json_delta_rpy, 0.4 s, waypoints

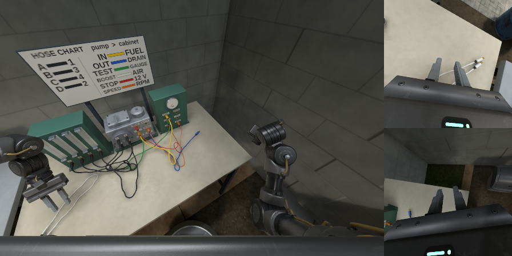R 547 -337 186, 57 -23 -79, -60 -77 -21, 25. L 250 553 98, -50 -31 -81, -63 77 10, 31. Base. Head 0 48. Camera 129 0 718, 67 0 -74, 0 -100 0

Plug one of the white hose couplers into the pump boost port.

{"right": {"position": {"x": -0.3, "y": -0.1, "z": 0.0}}, "left": {"position": {"x": -48.2, "y": 39.5, "z": -17.8}, "rotation": {"roll": -1.9, "pitch": -2.2, "yaw": -26.1}}}
